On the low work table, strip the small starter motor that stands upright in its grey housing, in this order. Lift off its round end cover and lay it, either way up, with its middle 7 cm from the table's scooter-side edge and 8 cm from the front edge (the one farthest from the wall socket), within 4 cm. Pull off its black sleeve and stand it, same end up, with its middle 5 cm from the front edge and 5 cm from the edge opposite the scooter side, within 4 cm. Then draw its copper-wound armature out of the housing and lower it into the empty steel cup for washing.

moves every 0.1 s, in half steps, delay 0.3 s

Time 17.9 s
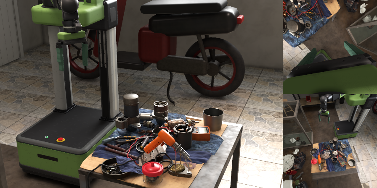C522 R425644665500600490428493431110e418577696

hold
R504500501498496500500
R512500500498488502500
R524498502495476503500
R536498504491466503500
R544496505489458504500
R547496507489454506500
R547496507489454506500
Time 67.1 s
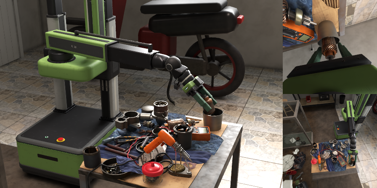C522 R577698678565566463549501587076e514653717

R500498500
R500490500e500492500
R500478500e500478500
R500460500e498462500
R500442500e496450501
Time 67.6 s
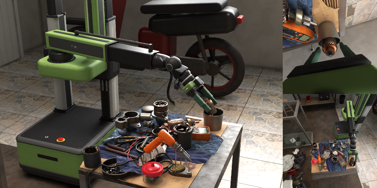C522 R577698678565566463549501587076e514653717

R500428500e493444503
R500428500e493442503
R500430500e496442501
R500434500e498442500
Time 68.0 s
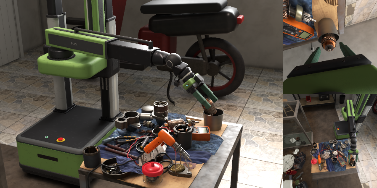C522 R577691678565566463549501587076e513646717

R500436500e498442500
R500436500e500442500
R500436500e498442500
R500440500e500442498
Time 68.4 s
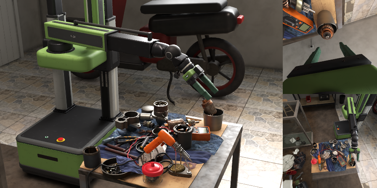C522 R577681678566565463549501587076e513636718

R500452500e505444497
R500468500e505462497
hold
hold
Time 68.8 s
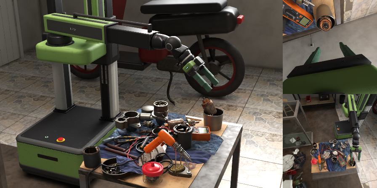C522 R577671678566565463549501587076e513626717

hold
hold
hold
hold
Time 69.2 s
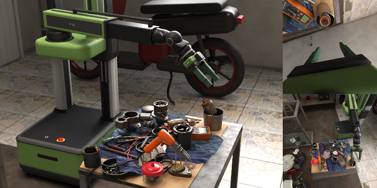C522 R577668678565567463549501587076e514623717

hold
hold
hold
hold
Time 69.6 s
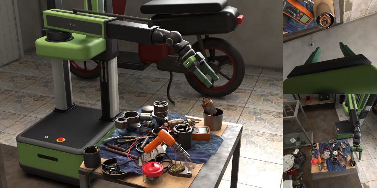C522 R577668678565567463549501587076e514623717

hold
hold
hold
hold
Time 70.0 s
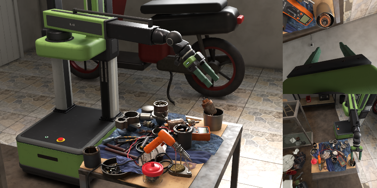C522 R577668678565567463549501587076e514623717

done
